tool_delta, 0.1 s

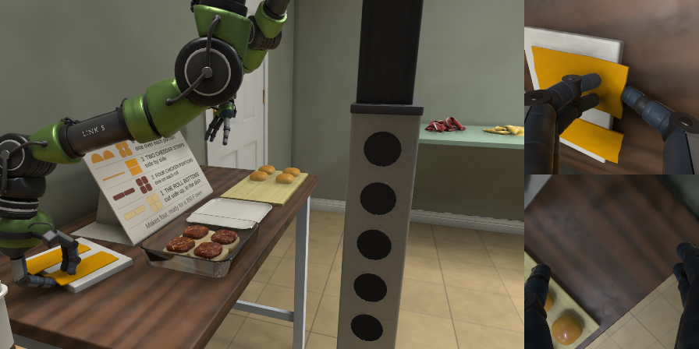R -175 261 1419, -28 93 -23, -52 6 85, 126, tips 0 -75 146, 12 74 147, -12 74 147. L -387 374 622, 20 93 32, -50 38 -78, 20, tips 0 18 144, 12 -19 146, -12 -19 145. Base. Camera 401, 0 27 96, 100 0 0

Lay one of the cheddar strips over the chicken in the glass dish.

R500500500500500500500 L500499497500500500497t500500501i500502500m500501500 B500500500
